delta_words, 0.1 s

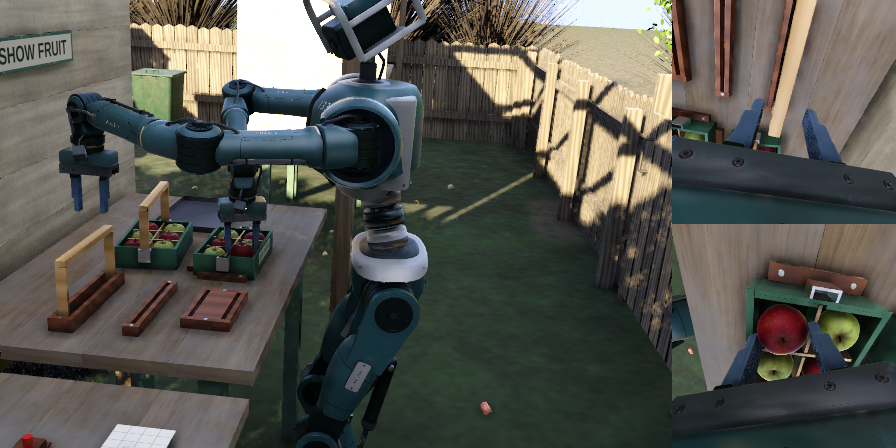R -201 615 1702, -1 100 6, -96 1 -28, 54. L -497 469 1503, 0 100 0, -99 0 12, 46. Base. Camera 685, 2 31 95, 100 -5 0

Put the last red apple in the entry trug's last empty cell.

R right 1 away 1 tipaway 0 open 15 L right 0
